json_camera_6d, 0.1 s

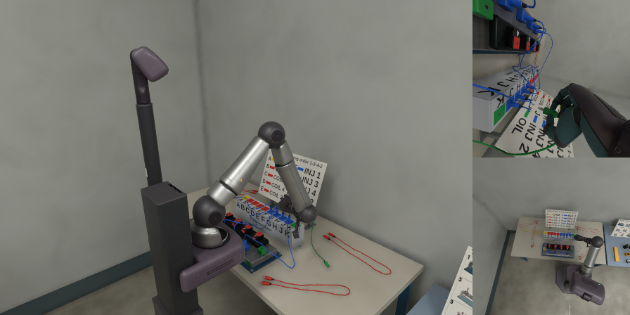R 258 235 1382, 40 12 91, -88 -23 42, 2, tips 18 34 106, 18 57 108, 7 45 63, -10 43 56, -22 42 51. Base. Camera 903, -4 -95 -32
{"arm": {"position": [0.258, 0.235, 1.382], "rotation": [-0.257, 0.966, -0.018, -0.877, -0.226, 0.423], "gripper": 0.002, "thumb": [0.018, 0.034, 0.106], "index": [0.018, 0.057, 0.108], "middle": [0.007, 0.045, 0.063], "ring": [-0.010, 0.043, 0.056], "little": [-0.022, 0.042, 0.051]}, "base": [0.000, 0.000, 0.000]}

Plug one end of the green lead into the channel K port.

{"arm": {"position": [0.263, 0.255, 1.403], "rotation": [-0.184, 0.982, -0.038, -0.901, -0.153, 0.405], "gripper": 0.000, "thumb": [0.018, 0.042, 0.102], "index": [0.020, 0.049, 0.103], "middle": [0.007, 0.045, 0.063], "ring": [-0.010, 0.043, 0.055], "little": [-0.022, 0.042, 0.051]}, "base": [0.000, 0.000, 0.000]}
